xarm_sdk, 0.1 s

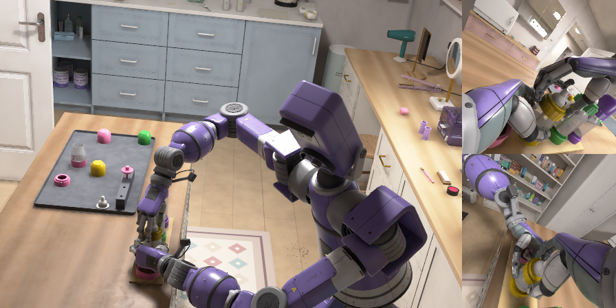R 418 -343 99, 0 0 -100, 81 59 0, 57, tips 15 11 124, 24 82 125, 6 82 125, -10 40 66. L 420 -338 57, -48 -82 -31, -87 50 0, 49, tips 15 -15 124, 23 -78 125, 6 -79 125, -10 -43 56. Base. Camera 1054 1030 1155, -48 -75 -46, -86 49 10
right.set_servo_cartesian([418.1, -342.6, 98.9, 179.9, 0.2, 126.3])
right.set_gripper_position(501)
right.move_thumb(14.7, 10.6, 124.4)
right.move_index(23.8, 82.1, 125.1)
right.move_middle(6.0, 82.5, 125.3)
right.move_ring(-9.9, 40.2, 66.0)
left.set_servo_cartesian([420.0, -337.9, 57.1, 179.9, -72.2, -120.1])
left.set_gripper_position(432)
left.move_thumb(14.9, -14.8, 124.3)
left.move_index(23.4, -78.4, 125.4)
left.move_middle(6.1, -78.9, 125.2)
left.move_ring(-9.9, -43.3, 56.0)
base.move(0.0, 0.0, 0.0)

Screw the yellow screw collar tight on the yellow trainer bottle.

right.set_servo_cartesian([418.2, -342.8, 98.8, 179.9, 0.2, 124.1])
right.set_gripper_position(425)
right.move_thumb(15.2, 13.3, 124.4)
right.move_index(23.8, 77.5, 125.1)
right.move_middle(6.0, 77.9, 125.2)
right.move_ring(-10.0, 40.3, 65.2)
left.set_servo_cartesian([419.9, -337.9, 56.9, 179.9, -72.2, -120.1])
left.set_gripper_position(300)
left.move_thumb(17.6, -51.9, 114.2)
left.move_index(21.7, -59.6, 121.5)
left.move_middle(5.4, -62.2, 120.8)
left.move_ring(-9.9, -43.4, 56.0)
base.move(0.0, -0.2, 0.0)
